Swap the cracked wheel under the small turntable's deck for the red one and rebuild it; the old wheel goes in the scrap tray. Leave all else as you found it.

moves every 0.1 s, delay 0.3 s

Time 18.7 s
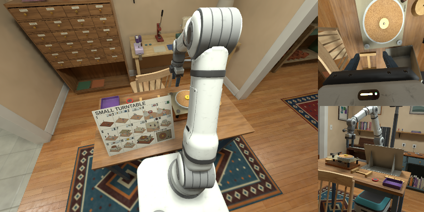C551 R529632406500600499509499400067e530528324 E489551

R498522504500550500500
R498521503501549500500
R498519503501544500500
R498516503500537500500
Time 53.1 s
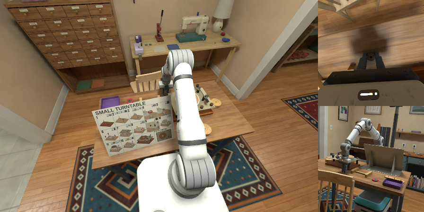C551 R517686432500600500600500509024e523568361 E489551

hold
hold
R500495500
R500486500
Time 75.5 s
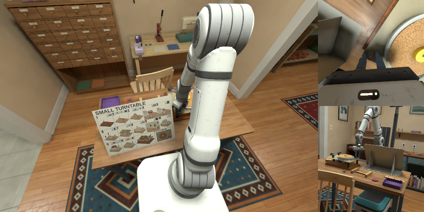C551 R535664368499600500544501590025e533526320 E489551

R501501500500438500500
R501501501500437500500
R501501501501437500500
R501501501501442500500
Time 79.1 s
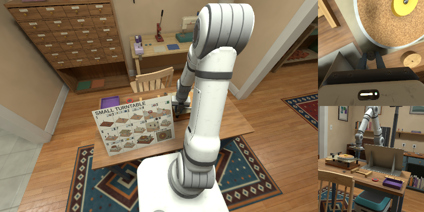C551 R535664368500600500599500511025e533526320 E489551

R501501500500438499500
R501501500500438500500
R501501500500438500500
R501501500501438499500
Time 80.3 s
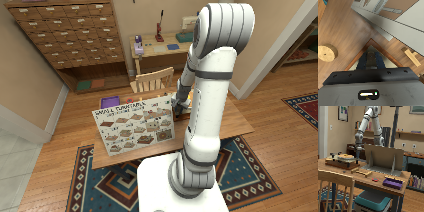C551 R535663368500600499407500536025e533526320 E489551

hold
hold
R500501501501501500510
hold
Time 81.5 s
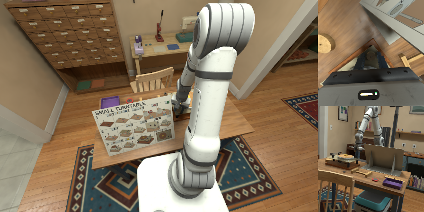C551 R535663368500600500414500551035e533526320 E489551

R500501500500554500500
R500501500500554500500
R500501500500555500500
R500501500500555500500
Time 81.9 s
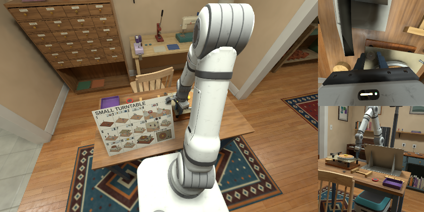C551 R535664368500600500475500597035e532526320 E489551

R500501500500554500500
R500501500500554500500
R500501500500551501500
R500501500500532501500
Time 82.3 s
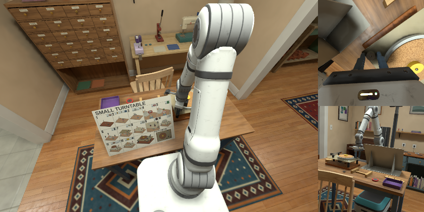C551 R535664368500600500551500586035e532526320 E489551

R500501500500512500500
hold
R500501500500500500482
hold
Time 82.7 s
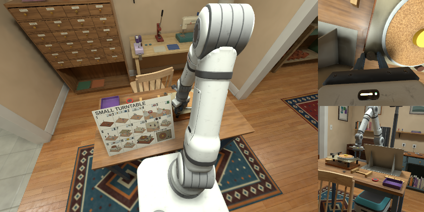C551 R535664368500600500585500553035e533526320 E489551

hold
hold
hold
hold
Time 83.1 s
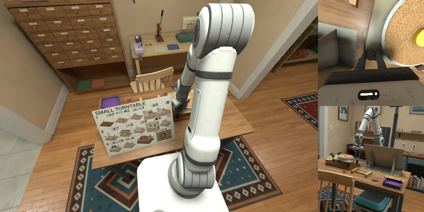C551 R535664368500600500585500553026e533526320 E489551

R500501500500496500500
R500501500500478500500
R501501500500459500500
R501501500500448500500
R501501500500446500500
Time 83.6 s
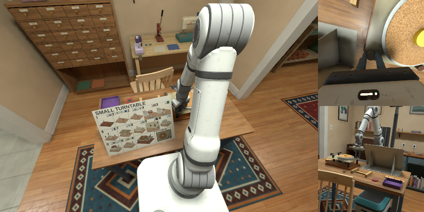C551 R535664368500600499582501557025e533526320 E489551

R501501500500446500500
R501501500500446500500
R501501500501445500500
R501501500501445500500
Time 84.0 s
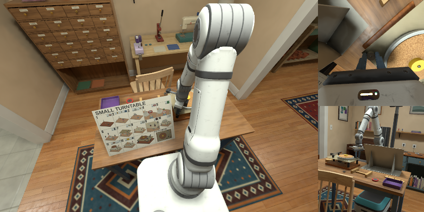C551 R535663368500600499523501597025e533526320 E489551

R501501500500446499500
R501501500500446499500
R501501500500445500500
R500501500500449500500
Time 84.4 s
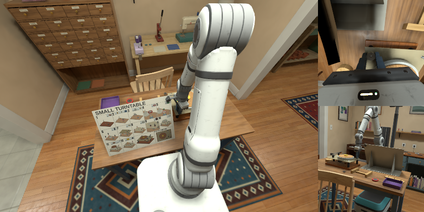C551 R535663368499600499447500585025e533526320 E489551

R500501500500468500500
R500501500500487500500
hold
hold
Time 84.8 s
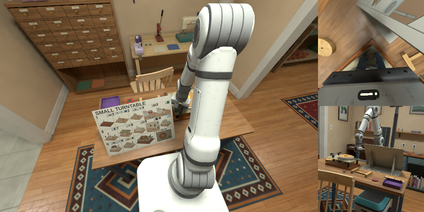C551 R535663368500600499404500527025e532526320 E489551

R500501500500501500510
hold
hold
hold
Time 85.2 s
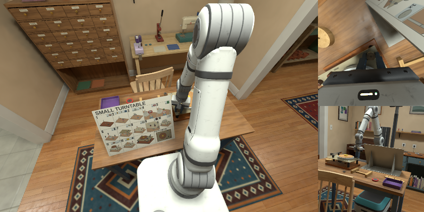C551 R535663368500600499403500523025e532526320 E489551

hold
hold
R500501500500503500500
R500501500500521500500
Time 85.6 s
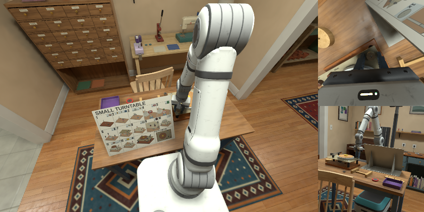C551 R535663368500600499403500523035e532526320 E489551

R500501500500542500500
R501501500500552500500
R501501500500554500500
R500501500500554500500
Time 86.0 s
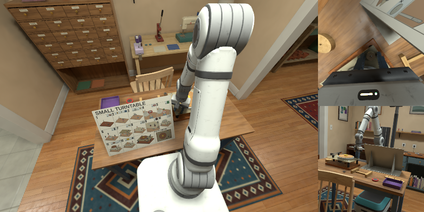C551 R535663368500600499414500551035e532526320 E489551

R499501500500554500500
R500501500500554500500
R500501500500555500500
R500501500500555500500
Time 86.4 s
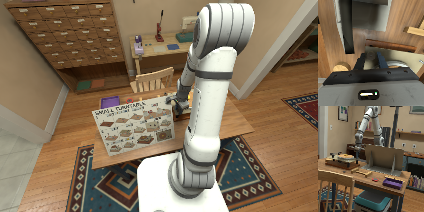C551 R535663368500600499474501597035e533526320 E489551

R500501500500554500500
R500501500500554500500
R500501500500551500500
R500501500500533500500
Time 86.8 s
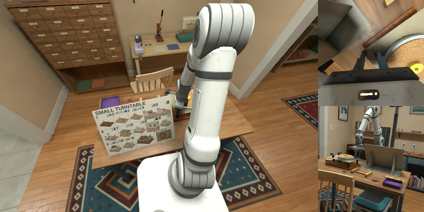C551 R535663368500600500551500586035e533526320 E489551

hold
hold
R500501500500500500482
hold
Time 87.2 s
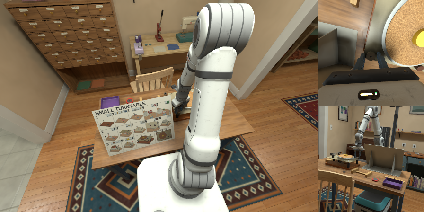C551 R535663368500600500585500553035e533526320 E489551

hold
hold
hold
hold
R501501500500496500500
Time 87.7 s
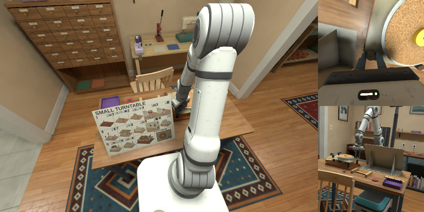C551 R535663368500600500585500552026e533526320 E489551

R501501500500478500500
R501501500500458500500
R501501500500448500500
R501501500500445500500
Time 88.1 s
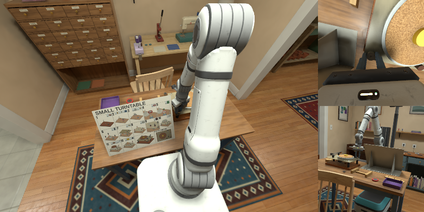C551 R535663368500600500582500557025e533526320 E489551

R501501500500445500500
R501501500500445500500
R501501500500445500500
R501501500500445499500
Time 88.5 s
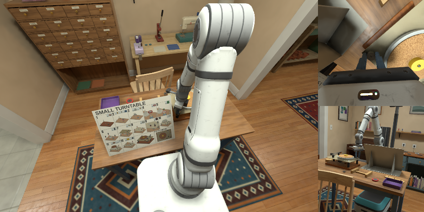C551 R535663368500600500533500595025e533526320 E489551

R501501500500445499500
R501501500500445500500
R501501501500445500500
R501501501500449500500
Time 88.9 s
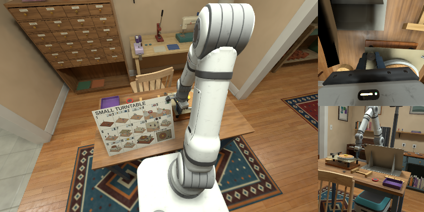C551 R535663368500600499448500585025e533526320 E489551

R501501501500467500500
hold
R501501501501498500490
hold
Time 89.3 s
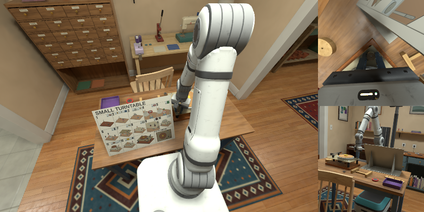C551 R535663368500600499404500528025e533526320 E489551

hold
hold
hold
R500501501500500500510
hold
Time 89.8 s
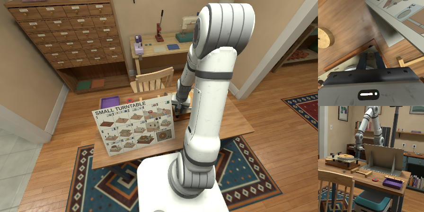C551 R535663368500600499403500523025e533526320 E489551

hold
hold
R500501499500512500500
R501501500500532500500
R500501500500548500500
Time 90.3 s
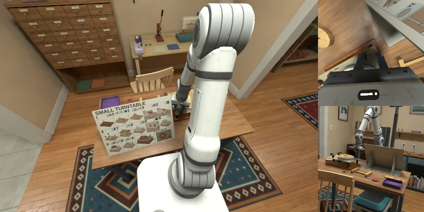C551 R535663368500600499403500523035e533526320 E489551

R500501500500554500500
R500501500500554500500
R500501500500554500500
R500501500500554500500
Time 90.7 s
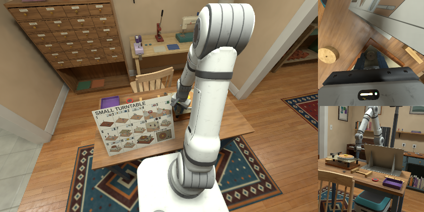C551 R535663368500600499432500574035e533526320 E489551

R500501500500554500500
R500501500500554500500
R500501499500555500500
R500501499500555500500
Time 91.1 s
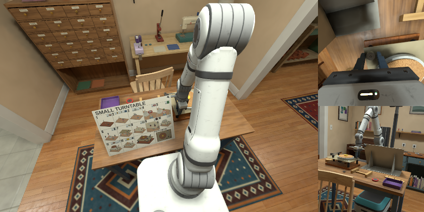C551 R535663368500600500494500600035e533526320 E489551

R500501500500554500500
R500501500500542500482
R500501500499522500500
hold
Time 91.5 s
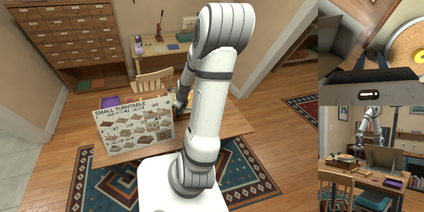C551 R535663368500600500574500568035e532526320 E489551

hold
hold
hold
R500501500500486500500
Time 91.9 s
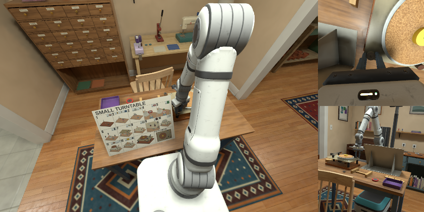C551 R535663368500600499585500552025e532526320 E489551

R500501500500463500500
R500501500500445500500
R500501500500439500500
R500500500500438500500
R500500500500438500500
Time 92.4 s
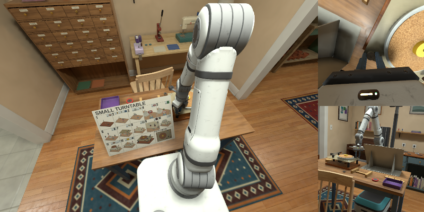C551 R535663368500600500554500584025e532526320 E489551

R500500500500438500500
R500500500500439500500
R500499500500439500500
R500499500500438500500
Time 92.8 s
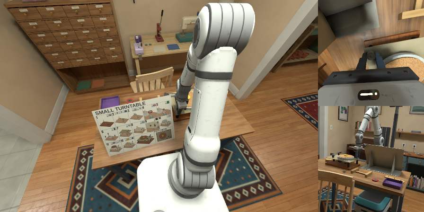C551 R535663368500600500478500598025e532526320 E489551

R500500500500451500500
R500501500500475500500
hold
hold
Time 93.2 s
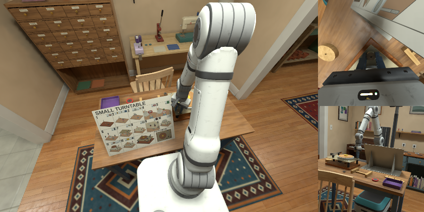C551 R535663368500600500409500540025e532525319 E489551

R500494500
R500484500
R500473499
R501466499
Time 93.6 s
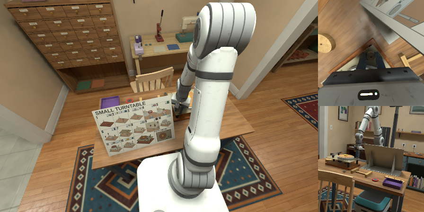C551 R535662368500600500406500535025e532525319 E489551

R501465500
R501469500499502500500
R506481499499510500500
R513493498500519500500
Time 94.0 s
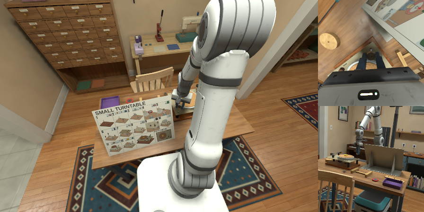C551 R535648368500600500406500535025e532520307 E489551

R520504496500529500500
R525512495500537500500
R531518494500546500500
R535521492500553500500
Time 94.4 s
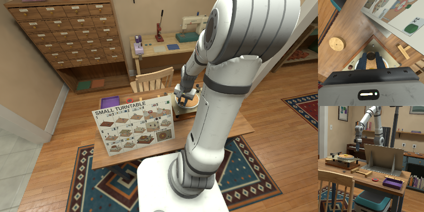C551 R540644367500600500418500558025e534519303 E489551

R537522491500556499500
R538521492500557499500
R538521492500558499500
R538522492500558500500
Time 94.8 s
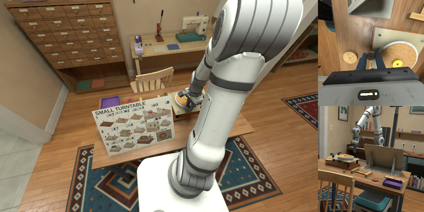C551 R553651364499600500478500597025e539521308 E489551

R538522492500557500500
R538522492500557500500
R538521492499557499500
R538521492499557499500
